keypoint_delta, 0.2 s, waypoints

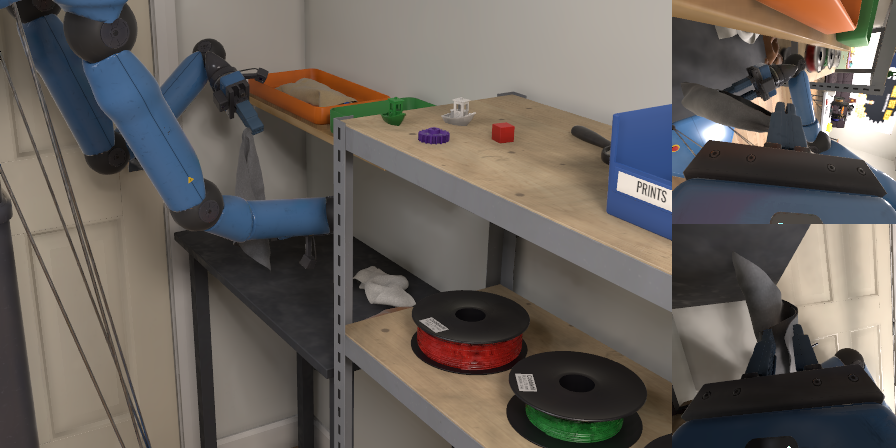R -163 764 1943, -69 37 62, -66 1 -75, 26. L -174 551 2002, 50 56 -65, 8 -79 -61, 2. Base. Camera 899, 0 36 93, 100 0 0

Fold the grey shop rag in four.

R500500500494500493506500507 L501500500499504502500497497 B500500500
